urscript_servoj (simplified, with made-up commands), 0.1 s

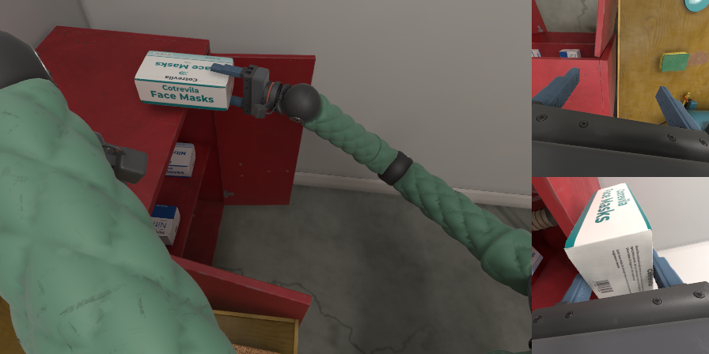R joints 57 49 -22 105 27 -55 123, 925 -454 521, 100 -1 0, 0 0 100, 71. L joints 138 6 -128 50 144 -101 33, 881 23 662, 0 0 -100, 0 100 0, 110. Torso joints 332. Camera 636 151 1037, 15 -58 -80, -95 -30 4
right: servoj([0.9888, 0.8527, -0.3794, 1.8406, 0.4629, -0.9660, 2.1399])
right: rq_move(90)
left: servoj([2.4077, 0.1050, -2.2404, 0.8718, 2.5122, -1.7687, 0.5723])
left: rq_move(0)
set_torso([0.332])

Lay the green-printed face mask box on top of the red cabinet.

right: servoj([1.0119, 0.7896, -0.4044, 1.7560, 0.4210, -0.9176, 2.1158])
right: rq_move(96)
left: servoj([2.4085, 0.1049, -2.2394, 0.8725, 2.5127, -1.7687, 0.5738])
